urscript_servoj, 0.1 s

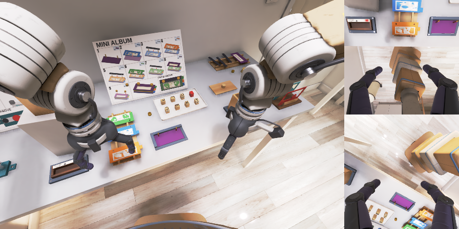R joints 123 20 -127 123 -54 13 49, 321 -191 183, 0 0 -100, -75 66 0, 92, tips 0 -57 146, 0 52 147. L joints 122 17 -111 130 -62 16 -48, 277 150 213, -1 0 -100, 35 -93 0, 92, tips 0 57 146, 0 -52 147. Torso joints 604. Base. Camera 93 -4 608, 63 -3 -77, -5 -100 0
servoj([2.1494, 0.3480, -2.2136, 2.1520, -0.9371, 0.2300, 0.8526]) # right
rq_move(69) # right
set_thumb([0.000, -0.057, 0.146]) # right
set_index([0.000, 0.052, 0.147]) # right
servoj([2.1271, 0.2946, -1.9387, 2.2672, -1.0845, 0.2846, -0.8346]) # left
rq_move(69) # left
set_thumb([0.000, 0.057, 0.146]) # left
set_index([0.000, -0.052, 0.147]) # left
set_torso([0.604])
set_base([0.000, 0.000, 0.0000])

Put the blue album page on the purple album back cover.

servoj([2.1132, 0.3668, -2.2346, 2.2331, -0.9246, 0.1382, 0.5873]) # right
rq_move(103) # right
set_thumb([0.000, -0.050, 0.146]) # right
set_index([0.000, 0.040, 0.147]) # right
servoj([2.0092, 0.3308, -2.0511, 2.2569, -1.0638, 0.1129, -0.7216]) # left
rq_move(100) # left
set_thumb([0.000, 0.050, 0.146]) # left
set_index([0.000, -0.041, 0.147]) # left
